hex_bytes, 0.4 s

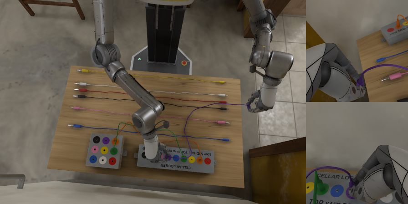R 54 973 61, 55 82 -16, -26 -1 -97, 0, tips 17 40 135, 18 60 136, 7 48 67, -11 46 60. L 429 908 276, -17 98 -2, -8 0 100, 2, tips 16 -37 135, 17 -64 136, 7 -47 70, -11 -46 63. Base. Camera 1045, -1 95 31, 100 1 0

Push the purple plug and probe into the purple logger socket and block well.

8317FE7E2807681804FFF7BF69488E7C99978B6800800800800800800800800800800800800FFF800800800800800800800800800800800800800800800
